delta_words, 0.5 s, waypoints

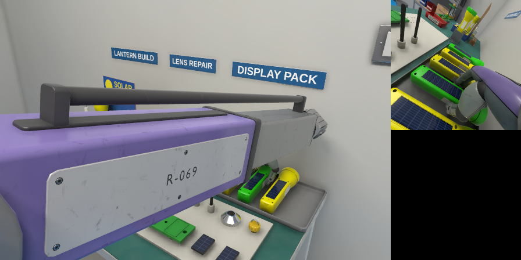R 208 456 744, -5 100 -6, -80 0 60, 35, tips 15 22 121, 24 72 123, 7 72 122, -8 29 69, -16 31 59. Base. Camera 490, 1 37 93, 100 -2 0

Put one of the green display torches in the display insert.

R left 4 up 47 away 5 tipaway 1 cw 1 tipright 1 close 14t502528490i499486497m498485495r500500494l500500499 B500500500
